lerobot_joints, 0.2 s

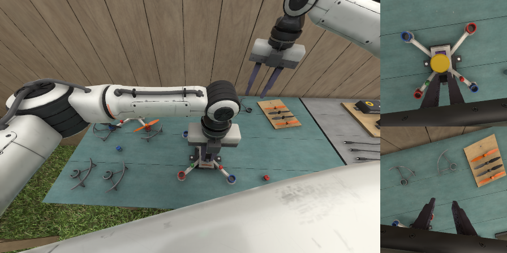R joints 96 61 -84 95 94 -102 72, 469 -350 201, 0 -1 -100, -61 -79 0, 44. L joints 84 -7 -91 95 84 -90 87, 305 -118 89, 0 -1 -100, -27 -96 1, 19. Torso joints 354. Base. Camera 142 -17 514, 58 -14 -80, -23 -97 0
{"right_j1.pos": 96.3, "right_j2.pos": 60.8, "right_j3.pos": -83.6, "right_j4.pos": 95.4, "right_j5.pos": 94.0, "right_j6.pos": -101.6, "right_j7.pos": 72.5, "right_grip.pos": 35, "left_j1.pos": 84.3, "left_j2.pos": -7.4, "left_j3.pos": -90.8, "left_j4.pos": 95.5, "left_j5.pos": 84.4, "left_j6.pos": -90.0, "left_j7.pos": 87.3, "left_grip.pos": 15, "t1.pos": 353.6, "forward.pos": 0.0, "left.pos": 0.0, "turn_left.pos": 0.0}

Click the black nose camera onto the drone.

{"right_j1.pos": 96.2, "right_j2.pos": 60.8, "right_j3.pos": -83.7, "right_j4.pos": 95.4, "right_j5.pos": 93.9, "right_j6.pos": -101.5, "right_j7.pos": 72.5, "right_grip.pos": 35, "left_j1.pos": 84.2, "left_j2.pos": -7.4, "left_j3.pos": -90.8, "left_j4.pos": 95.5, "left_j5.pos": 84.3, "left_j6.pos": -89.9, "left_j7.pos": 87.3, "left_grip.pos": 25, "t1.pos": 353.7, "forward.pos": -0.1, "left.pos": 0.0, "turn_left.pos": 0.0}
